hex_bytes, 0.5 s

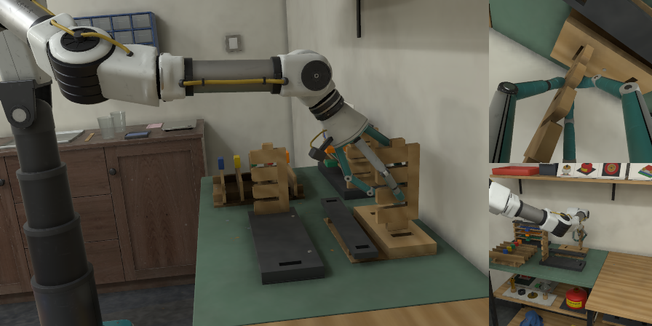R 262 304 841, 57 82 4, -7 0 100, 13, tips 0 -15 201, 10 5 198, -12 4 198. Base. Camera 1215, -2 26 97, 100 8 0

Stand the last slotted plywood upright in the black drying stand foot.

C356614D4800800800FF5800800800800800800800800800800800800
